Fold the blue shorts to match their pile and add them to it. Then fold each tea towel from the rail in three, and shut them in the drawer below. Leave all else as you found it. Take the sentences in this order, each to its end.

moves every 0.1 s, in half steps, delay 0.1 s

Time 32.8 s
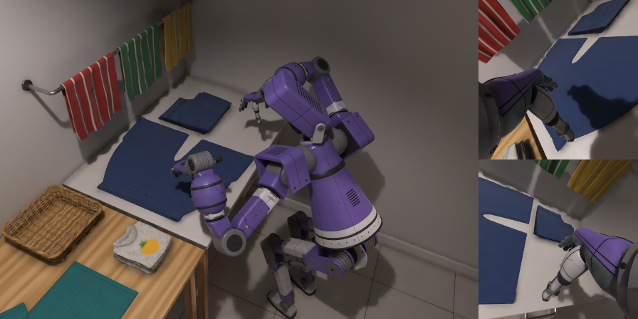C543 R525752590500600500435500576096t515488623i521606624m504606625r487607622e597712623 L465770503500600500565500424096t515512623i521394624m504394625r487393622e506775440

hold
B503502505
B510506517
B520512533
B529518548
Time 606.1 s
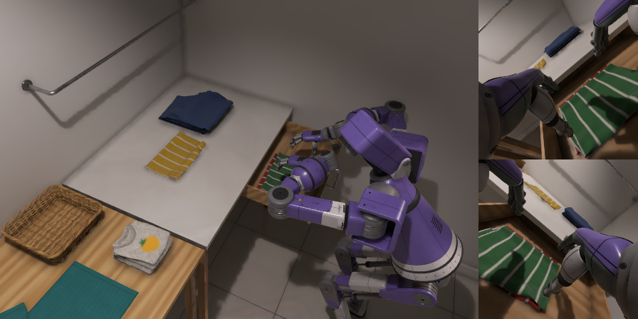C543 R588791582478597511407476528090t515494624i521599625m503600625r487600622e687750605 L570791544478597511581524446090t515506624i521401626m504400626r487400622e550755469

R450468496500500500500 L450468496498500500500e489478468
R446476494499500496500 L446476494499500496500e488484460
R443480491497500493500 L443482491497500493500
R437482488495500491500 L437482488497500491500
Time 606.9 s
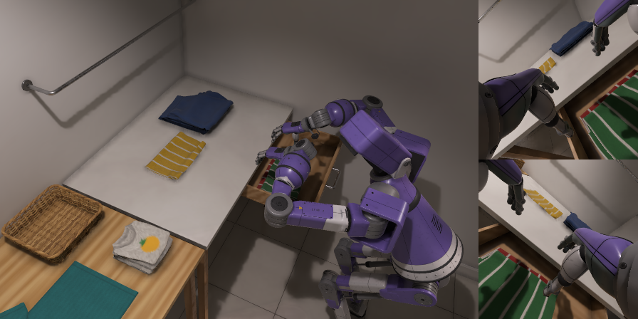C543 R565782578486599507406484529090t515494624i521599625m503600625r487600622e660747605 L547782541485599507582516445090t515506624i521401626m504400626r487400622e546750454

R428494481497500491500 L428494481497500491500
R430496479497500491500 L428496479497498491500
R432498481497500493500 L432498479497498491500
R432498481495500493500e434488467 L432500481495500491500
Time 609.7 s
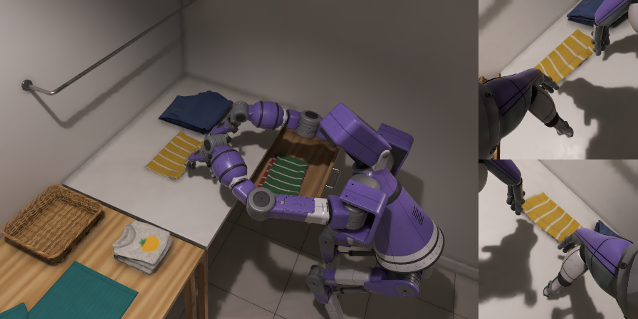C543 R489784573513599494406514530090t515494624i521599625m503600625r487600622e577741569 L471784535513599494583486445090t515506624i521401626m504400626r487400622e523749465

B550500500
B539500499
B525500499
hold
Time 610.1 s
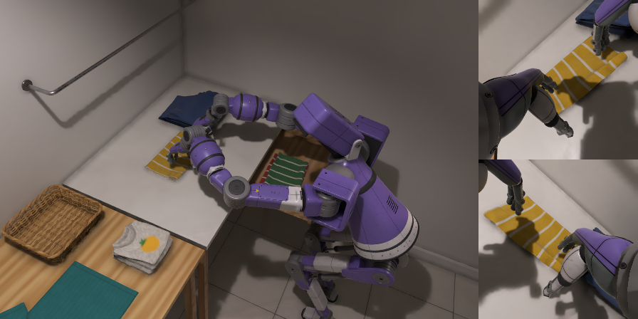C543 R473784583513599494406515530090t515494624i521599625m503600625r487600622e564741577 L455785545513599494583486445090t515506624i521401626m504400626r487400622e510749473

hold
hold
hold
hold
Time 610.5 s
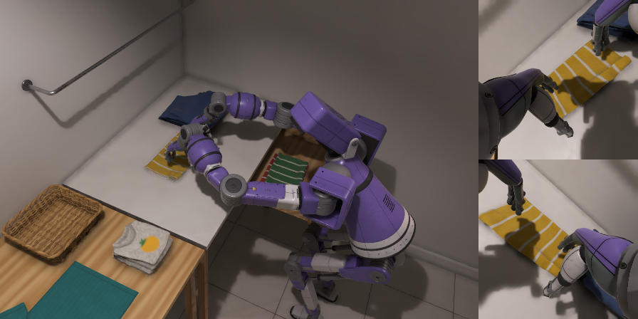C543 R472784583513599494406514530090t515494624i521599625m503600625r487600622e563741578 L454784546513599494583486445090t515506624i521401626m504400626r487400622e508749474

hold
hold
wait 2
R500504500 L498504500
R498510500 L498510500
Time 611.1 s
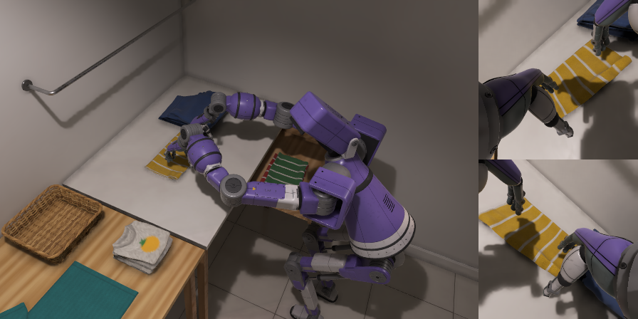C543 R471784584513599494406514530090t515494624i521599625m503600625r487600622e562741578 L454784546513599494583486445090t515506624i521401626m504400626r487400622e508749474

R496516497 L498516498
R497520495 L498520498
R496522497 L496522497
R496524499 L496522497
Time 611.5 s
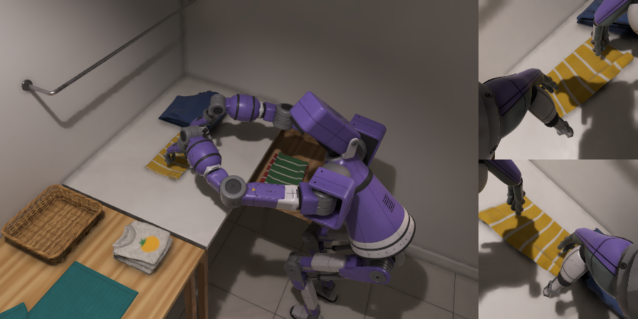C543 R471787583513599494406514530090t515494624i521599625m503600625r487600622e562744577 L453788546513599494583486445090t515506624i521401626m504400626r487400622e508751474

R496522497 L496522497
R496522497 L496522497
R498516498 L498518500
R498512498500498500500 L498512500
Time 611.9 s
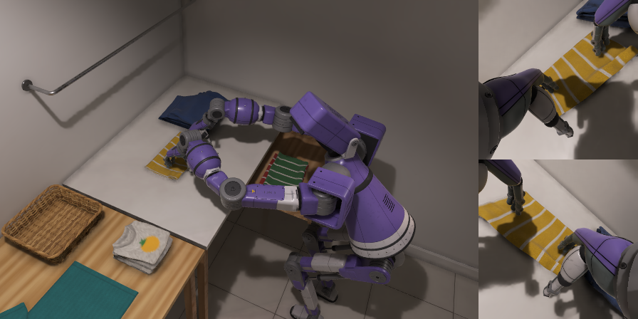C543 R470792583513599494406514530090t515494624i521599625m503600625r487600622e561746576 L452792546513599494583486445090t515506624i521401626m504400626r487400622e508753474

hold
hold
L500500500
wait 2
R500502500 L500502498
R500504500 L500504498
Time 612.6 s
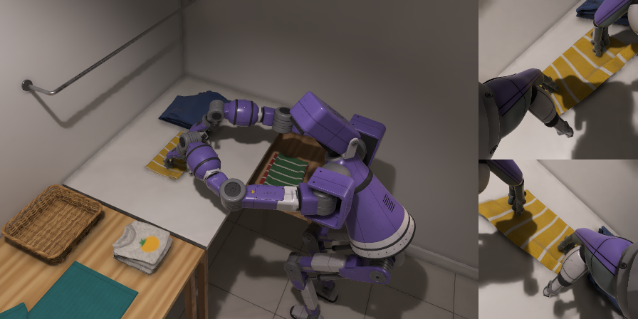C543 R470793583513599494405514529090t515494624i521599625m503600625r487600622e561746575 L452793545513599494583486445090t515506624i521401626m504400626r487400622e508754473

R500506500 L500504500
L500504500
R502504500 L502504500
R502504500 L502504500
